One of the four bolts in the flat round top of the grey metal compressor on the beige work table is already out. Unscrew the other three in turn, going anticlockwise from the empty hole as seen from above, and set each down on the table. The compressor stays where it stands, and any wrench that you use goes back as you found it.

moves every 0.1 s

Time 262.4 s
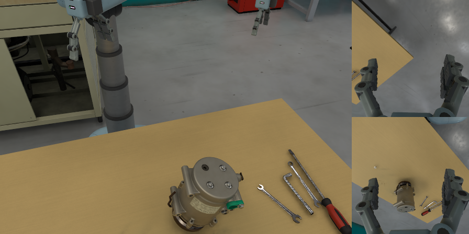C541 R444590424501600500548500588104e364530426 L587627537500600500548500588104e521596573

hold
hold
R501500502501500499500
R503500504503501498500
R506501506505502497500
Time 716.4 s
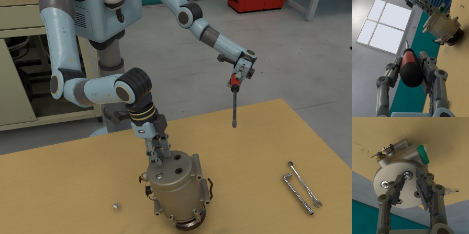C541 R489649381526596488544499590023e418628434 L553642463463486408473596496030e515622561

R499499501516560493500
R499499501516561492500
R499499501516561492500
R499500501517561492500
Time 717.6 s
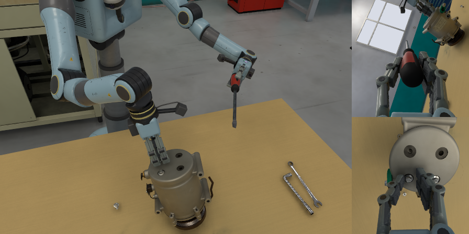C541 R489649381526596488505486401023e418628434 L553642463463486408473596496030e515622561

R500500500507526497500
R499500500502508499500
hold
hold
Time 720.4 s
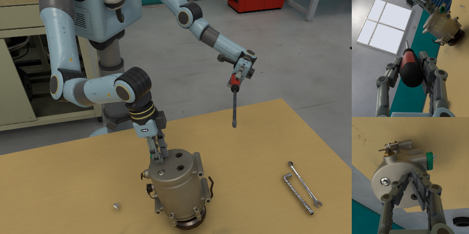C541 R489649382526596488498513599007e417628434 L553642463463486408473596496030e515622561

R501499500484439507500
R501499501484439506500
R501499501484439506500
R500499501484439507500
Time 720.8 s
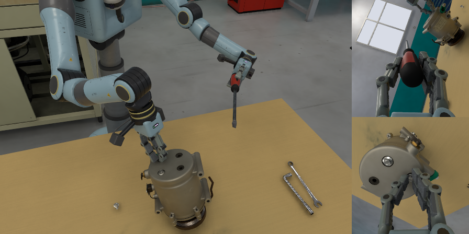C541 R489649382526596488432527568007e417628434 L553642463463486408473596496030e515622561

R500499501484439507500
R500499501484439507500
R500499501484438507500
R500499501484442506516
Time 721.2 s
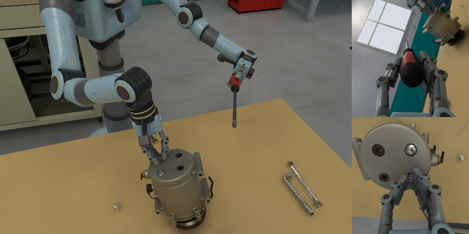C541 R489649382526596488405522477007e418628434 L553642463463486408473596496030e515622561

R500499501490462504500
R500499500496484501500
R500500500
R499500500501504499500
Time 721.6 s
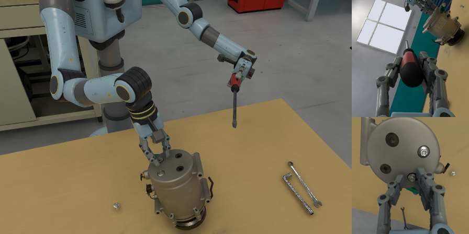C541 R489649382526596489413519454023e417628434 L553642463463486408473596496030e515622561

R499500500506524497500
R499499500512545495500
R500499500515558494500
R500499500516561493500
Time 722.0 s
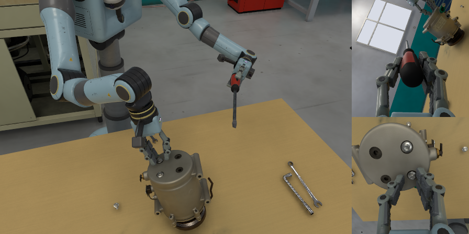C541 R489649382526596488405528515023e417628434 L553642463463486408473596496030e515622561

R500499500516561493500
R499499500516561493500
R499499500516561493500
R499500500516561493500
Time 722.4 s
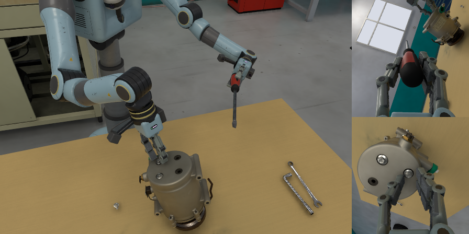C541 R489649382526596488453523585023e418628434 L553642463463486408473596496030e515622561

R499500500516561492500
R499500501516561493500
R498500501516561493500
R499499501516561493500
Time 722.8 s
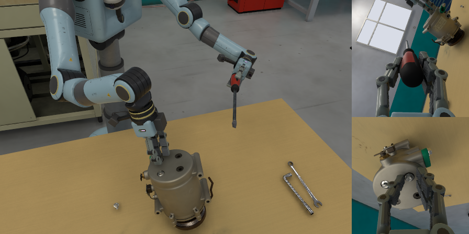C541 R489649382526596488524506597023e417628434 L553642463463486408473596496030e515622561

R499499501516561492500
R499499501516561492500
R499499501517561493500
R499500501517561493500
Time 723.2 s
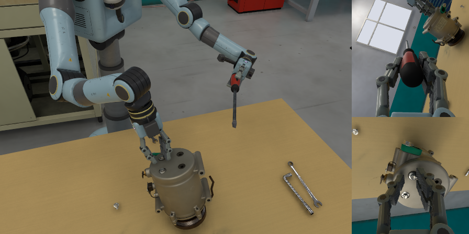C541 R489649382526596488587482545023e417628434 L553642463463486408473596496030e515622561

R500500501516561493500
R499500501516561493500
R500499501516560492500
R500499500516560492500
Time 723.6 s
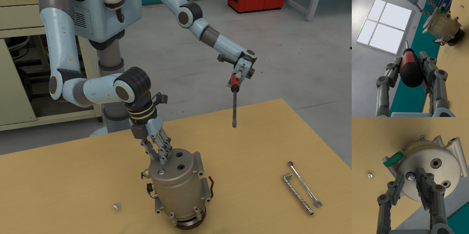C541 R489649382526596488583471452023e417628434 L553642463463486408473596496030e515622561

R500499500516561493500
R500499501516561493500
R500499501516561493500
R500499501515557493500
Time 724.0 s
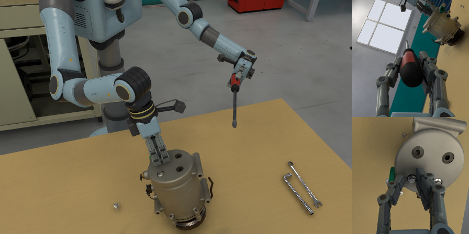C541 R489649382526596488516484403023e417628434 L553642463463486408473596496030e515622561

R500499500510538495500
R500499501504516498500
hold
R499499501500500500500
hold
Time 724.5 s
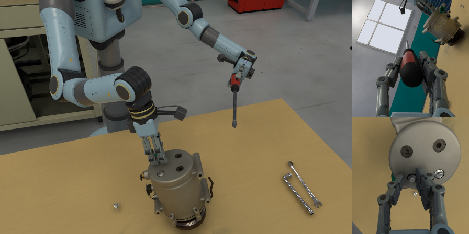C541 R489649382526596488492490401023e417628434 L553642463463486408473596496030e515622561

hold
R500500499
R500501499500500500483
hold
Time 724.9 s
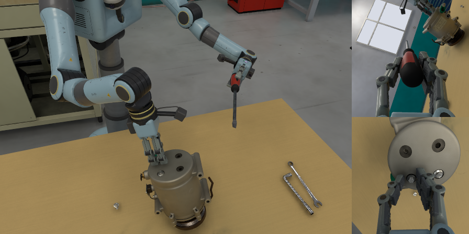C541 R489649382526596488492490401020e417628434 L553642463463486408473596496030e515622561

R499500500
hold
hold
hold
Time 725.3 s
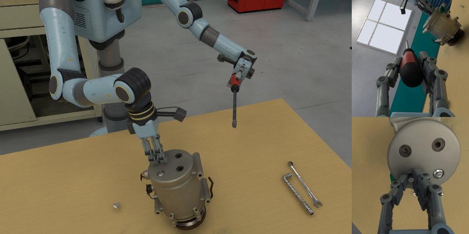C541 R489649382526596488492490401008e417628434 L553642463463486408473596496030e515622561

R500499500499496500500
R500499500494477503500
R500499500488455505500
R500499501485442506500
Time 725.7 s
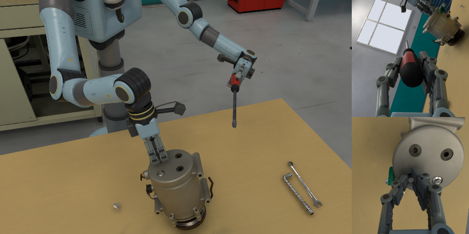C541 R488649382526596488531480407007e417628434 L553642463463486408473596496030e515622561

R500499500484439507500
R500499500483439507500
R500499500484439507500
R500499500484439507500
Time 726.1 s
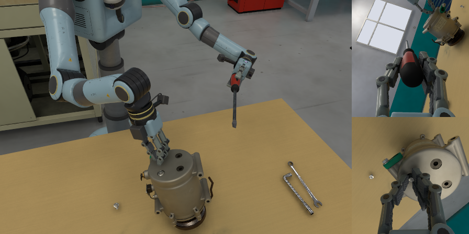C541 R488649382526596488586471457007e417628434 L553642463463486408473596496030e515622561

R500498499484439507500
R500498500484439507500
R501498500484439507500
R501498500484439507500
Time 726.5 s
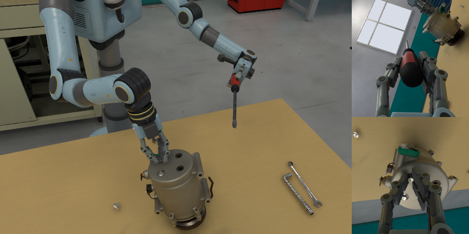C541 R488649381526596488585484551007e417628434 L553642463463486408473596496030e515622561

R501498500484438507500
R501498500484438507500
R501498500484439506500
R501498500484439506500
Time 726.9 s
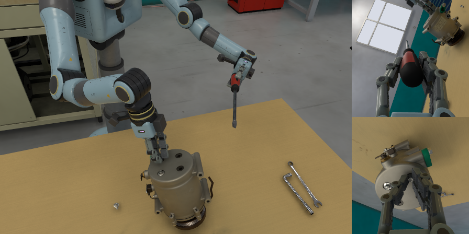C541 R489649381526596489518507598007e417628434 L553642463463486408473596496030e515622561

R500498500484439506500
R500499501483439507500
R500499501483439507500
R501499501484439507500
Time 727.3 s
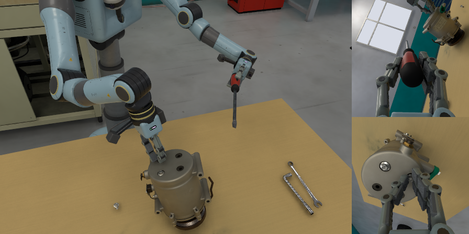C541 R489649381526596488439526575007e417628434 L553642463463486408473596496030e515622561

R500499501484439507500
R500499501484439507500
R500499501484439507500
R500499501484439507500
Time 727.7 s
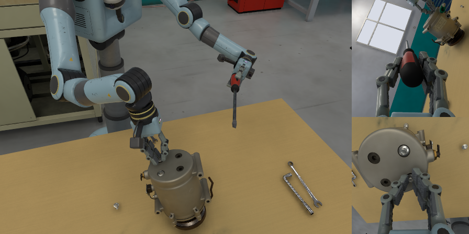C541 R489649381526596488403526499007e418628434 L553642463463486408473596496030e515622561

R500499501485443506515
R500499501490462504500
hold
R499499500499497500500
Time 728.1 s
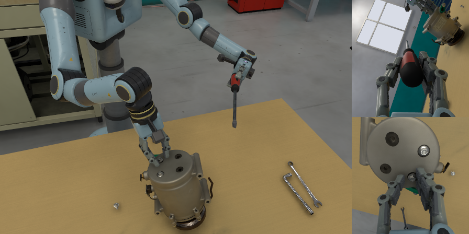C541 R489649382526596488413518455022e418628434 L553642463463486408473596496030e515622561

R499499500501504499500
R499499500506523497500
R500500500512545495500
R500500500516558493500
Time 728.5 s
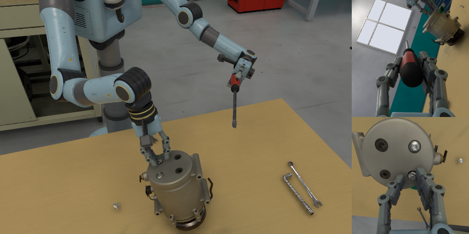C541 R489649381526596488404524483022e417628434 L553642463463486408473596496030e515622561

R500499500516561493500
R499499500516561493500
R499499500516561493500
R499500500516561493500
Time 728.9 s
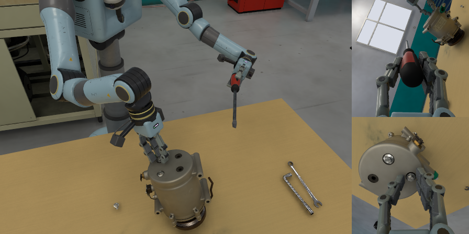C541 R489649381526596488436526572022e417628434 L553642463463486408473596496030e515622561

R499499500516561493500
R499499501516561493500
R499499501516561493500
R499500501516561493500
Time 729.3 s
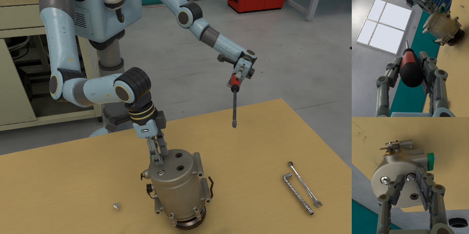C541 R489649381526596488504511599022e417628434 L553642463463486408473596496030e515622561

R499500500516561493500
R499499500516561492500
R499499501516561492500
R499499501516561493500
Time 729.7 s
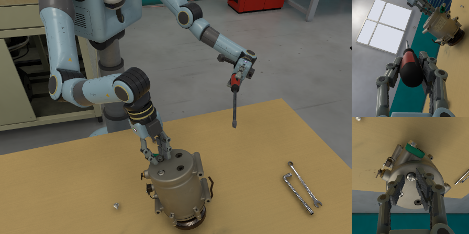C541 R488649381526596488582484555022e417628434 L553642463463486408473596496030e515622561

R499500501516561493500
R500500501516561493500
R500500501516561493500
R500499501517561492500
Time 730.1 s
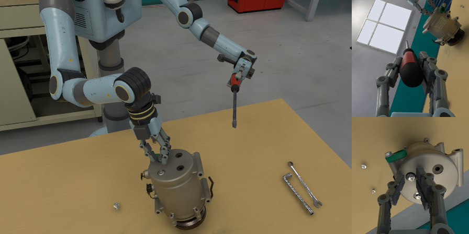C541 R488649381526596488594472482022e417628434 L553642463463486408473596496030e515622561

R500499501516561492500
R499499501516561493500
R500499501516561493500
R500499501516561493500
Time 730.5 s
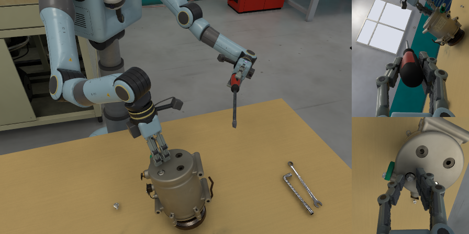C541 R489649382526596488545477414022e417628434 L553642463463486408473596496030e515622561

R500499500515557493500
R500499500510537495500
R500499500504516498500
hold
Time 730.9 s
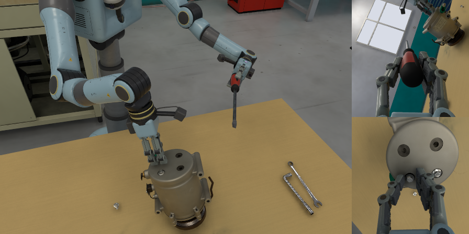C541 R489649382526596488492490401022e417628434 L553642463463486408473596496030e515622561

hold
R500500501500499500484
hold
hold
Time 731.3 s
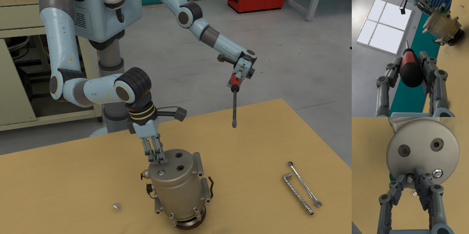C541 R489649382526596488492490401011e417628434 L553642463463486408473596496030e515622561

hold
hold
hold
R499499500499496500497
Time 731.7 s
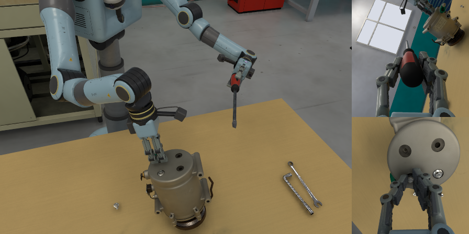C541 R489649382526596488493490401009e417628434 L553642463463486408473596496030e515622561

R499499501494477502497
R499499501488456505500
R500499501484442507497
R500498501484439507500
